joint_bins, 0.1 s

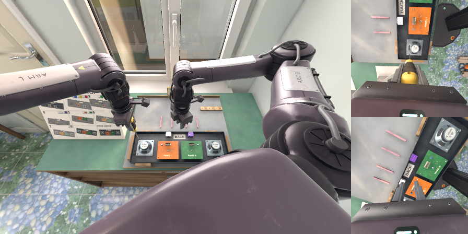R joints 87 57 -100 116 -78 -8 58, 403 -231 177, 0 1 -100, -100 0 0, 25. L joints 105 4 -112 85 -71 16 47, 478 -26 234, 0 0 -100, -84 55 0, 32. Torso joints 773. Base. Head -30 55. Camera 119 -38 733, 49 -29 -82, -50 -87 0

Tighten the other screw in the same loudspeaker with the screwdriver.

128 128 128 128 128 128 128 58 128 126 124 125 131 130 152 1 128 128 128 128 128 128
